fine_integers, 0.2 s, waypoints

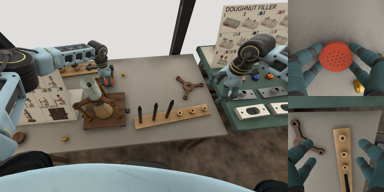R 465 -279 153, 0 0 -100, -98 -20 0, 75, tips 19 -46 131, 19 45 131, -19 46 131, -19 -46 131. L 567 264 19, 0 0 -100, 98 18 0, 43, tips 19 30 131, 19 -29 131, -19 -31 131, -19 30 132. Base. Camera 122 7 618, 52 6 -85, 11 -99 0
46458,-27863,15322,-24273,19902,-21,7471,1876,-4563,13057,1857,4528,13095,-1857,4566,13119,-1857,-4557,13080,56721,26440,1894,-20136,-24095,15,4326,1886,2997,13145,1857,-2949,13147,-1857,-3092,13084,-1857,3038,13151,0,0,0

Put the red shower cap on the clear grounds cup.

46461,-27844,15325,-24272,19902,-26,7450,1850,-4585,13053,1857,4590,13091,-1857,4547,13115,-1857,-4520,13083,56741,26412,2018,-20133,-24096,17,2564,1886,1797,12845,1857,-1249,12647,-1857,-1292,12684,-1857,1238,12651,-5,-4,2
